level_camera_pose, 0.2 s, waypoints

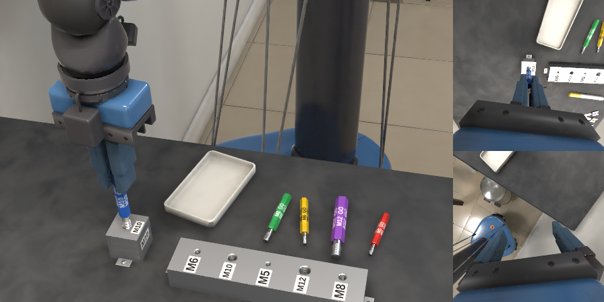R -218 424 883, 4 96 -26, -90 -8 -43, 94. L -149 499 564, 0 100 0, 92 0 -39, 11. Camera 1470, -3 64 77, 100 5 0
R445606471504596474410492457094 L463625391500600500592500461011

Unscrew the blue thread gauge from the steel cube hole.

L463625391500600500600500502000
